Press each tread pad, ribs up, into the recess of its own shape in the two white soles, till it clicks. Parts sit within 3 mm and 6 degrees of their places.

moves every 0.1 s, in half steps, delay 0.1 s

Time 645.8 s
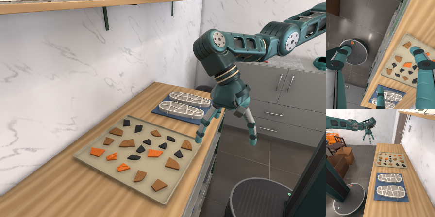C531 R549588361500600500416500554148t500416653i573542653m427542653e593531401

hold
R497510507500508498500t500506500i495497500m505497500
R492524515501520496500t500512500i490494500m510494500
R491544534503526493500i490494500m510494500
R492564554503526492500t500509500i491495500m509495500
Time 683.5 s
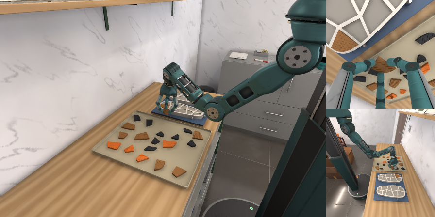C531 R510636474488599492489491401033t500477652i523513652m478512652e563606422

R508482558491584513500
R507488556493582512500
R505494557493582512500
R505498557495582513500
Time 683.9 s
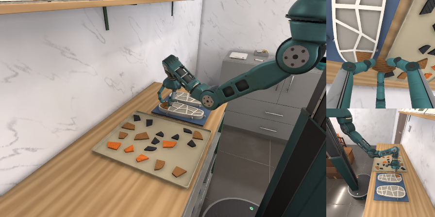C531 R511633487474597497435481427033t500477652i523513652m478512652e560598431

R507504556500582513500
R509510556506580513500
R507516552511574510500
R506522548514564506500
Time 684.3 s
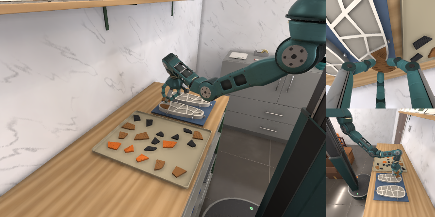C531 R513634499469593516407473476033t500477652i523513652m478512652e559591438

R505522538515548504500
R504518527514534502500
R502512514510520502500
R501504506
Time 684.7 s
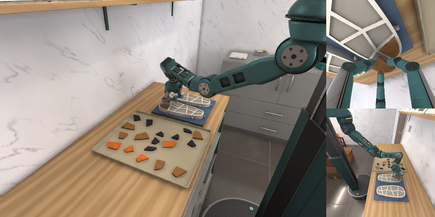C531 R514639507475590535404471505033t500477652i523513652m478512652e557588440

R499502503502502499500
hold
R500500500500500500500
hold
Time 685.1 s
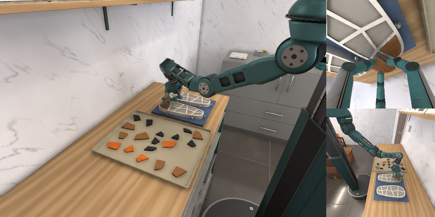C531 R514639508475590537404471506033t500477652i523513652m478512652e557587440

hold
R501508502499500503500t500505498i492496497m508496497
R502516504t500504499i494498498m506498498
R502518504t500502500i495498499m505498499
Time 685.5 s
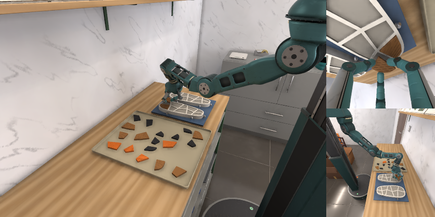C531 R514640508474589537405470507033t500477652i523513652m478512652e557588440

R498512501i496499499m504499499
R501506497t500501499i497499499m503499499
Rt500501499i497499499m503499499
R503500496i498500499m502500499
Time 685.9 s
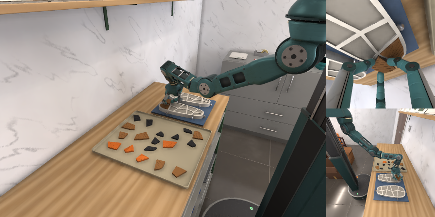C531 R514643508474589537405470507034t500476652i523513652m478513652e557588440

Rt500501500m502500500
Ri499500500m501500500
Rt500499500i501500500m499500500
hold
